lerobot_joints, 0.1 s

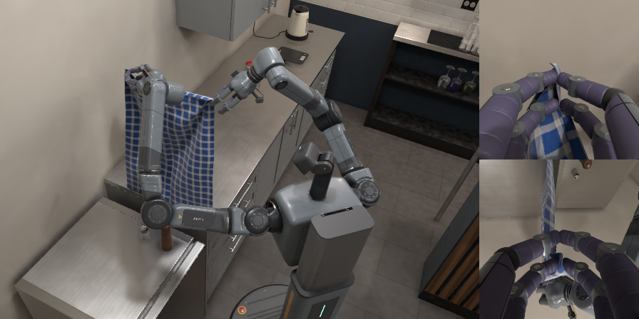R joints 117 -3 -45 85 95 -98 -42, 413 272 1502, 24 59 -77, -81 56 17, 0, tips 22 -5 176, 22 7 177, -22 9 177, -22 -9 177. L joints 129 78 -81 92 -121 71 -40, 683 540 1501, 90 37 -23, 43 -84 32, 0, tips 21 5 174, 22 -9 178, -22 -8 177, -22 10 177. Torso joints 609. Camera -801 677 2449, 67 -28 -69, -33 -94 7
{"right_j1.pos": 116.6, "right_j2.pos": -3.4, "right_j3.pos": -45.1, "right_j4.pos": 85.1, "right_j5.pos": 94.6, "right_j6.pos": -98.2, "right_j7.pos": -42.2, "right_grip.pos": 0, "right_thumb_x.pos": 22.1, "right_thumb_y.pos": -4.9, "right_thumb_z.pos": 175.9, "right_index_x.pos": 22.1, "right_index_y.pos": 7.2, "right_index_z.pos": 176.5, "right_middle_x.pos": -22.1, "right_middle_y.pos": 8.9, "right_middle_z.pos": 177.3, "right_ring_x.pos": -22.1, "right_ring_y.pos": -9.3, "right_ring_z.pos": 177.1, "left_j1.pos": 128.7, "left_j2.pos": 77.9, "left_j3.pos": -81.2, "left_j4.pos": 92.3, "left_j5.pos": -121.5, "left_j6.pos": 70.8, "left_j7.pos": -40.3, "left_grip.pos": 0, "left_thumb_x.pos": 20.5, "left_thumb_y.pos": 4.7, "left_thumb_z.pos": 173.9, "left_index_x.pos": 22.1, "left_index_y.pos": -9.3, "left_index_z.pos": 178.1, "left_middle_x.pos": -22.1, "left_middle_y.pos": -8.2, "left_middle_z.pos": 177.3, "left_ring_x.pos": -22.1, "left_ring_y.pos": 10.1, "left_ring_z.pos": 177.2, "t1.pos": 608.8}

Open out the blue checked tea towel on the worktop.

{"right_j1.pos": 113.3, "right_j2.pos": -0.6, "right_j3.pos": -46.7, "right_j4.pos": 87.4, "right_j5.pos": 96.0, "right_j6.pos": -101.9, "right_j7.pos": -44.1, "right_grip.pos": 0, "right_thumb_x.pos": 22.1, "right_thumb_y.pos": 24.1, "right_thumb_z.pos": 158.2, "right_index_x.pos": 22.1, "right_index_y.pos": -35.3, "right_index_z.pos": 148.7, "right_middle_x.pos": -22.1, "right_middle_y.pos": -35.0, "right_middle_z.pos": 147.5, "right_ring_x.pos": -22.1, "right_ring_y.pos": 35.5, "right_ring_z.pos": 147.5, "left_j1.pos": 125.4, "left_j2.pos": 77.1, "left_j3.pos": -82.5, "left_j4.pos": 93.2, "left_j5.pos": -120.4, "left_j6.pos": 68.3, "left_j7.pos": -35.7, "left_grip.pos": 0, "left_thumb_x.pos": 22.1, "left_thumb_y.pos": -20.8, "left_thumb_z.pos": 159.1, "left_index_x.pos": 22.1, "left_index_y.pos": 35.3, "left_index_z.pos": 148.4, "left_middle_x.pos": -22.1, "left_middle_y.pos": 36.8, "left_middle_z.pos": 147.7, "left_ring_x.pos": -22.1, "left_ring_y.pos": -35.1, "left_ring_z.pos": 148.2, "t1.pos": 608.4}
